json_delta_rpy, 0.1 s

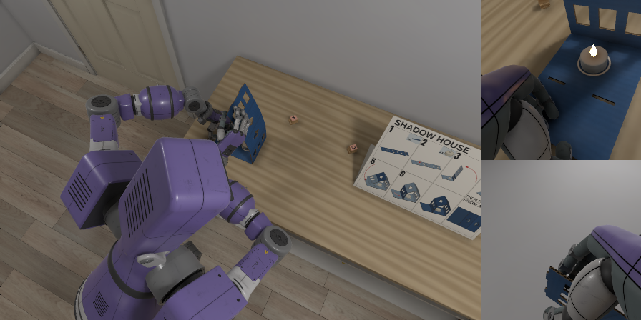R 471 224 270, 64 76 12, 56 -57 61, 32, tips 15 23 124, 21 70 125, 4 70 125, -12 71 122. L 467 302 4, -28 -23 -93, -94 25 22, 19, tips 16 -23 106, 17 -70 107, 6 -44 74, -10 -40 66. Base. Camera 150 -257 1160, 24 34 -91, 77 -64 -3

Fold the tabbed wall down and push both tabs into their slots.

{"right": {"position": {"x": -1.2, "y": 2.6, "z": -0.6}, "grip": 0.34}, "left": {"grip": 0.24, "index": {"index_x": 0.0, "index_y": -1.1, "index_z": 0.0}}}
